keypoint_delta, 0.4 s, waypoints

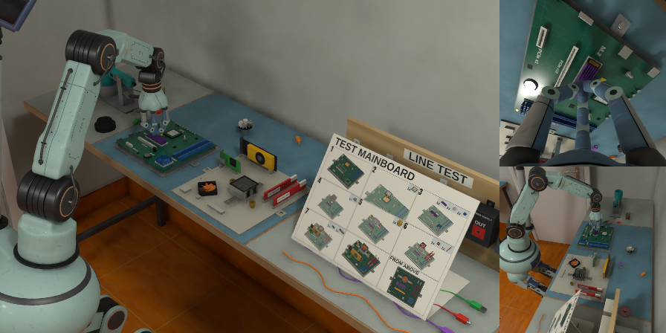R -307 1103 1933, 0 100 1, 72 0 70, 0, tips 0 -6 146, 6 4 147, -6 4 146. Base. Camera 1148, 0 54 84, 100 0 0

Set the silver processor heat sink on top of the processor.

R515486474488503498529498525t500476501i519511500m481511500 B500500500
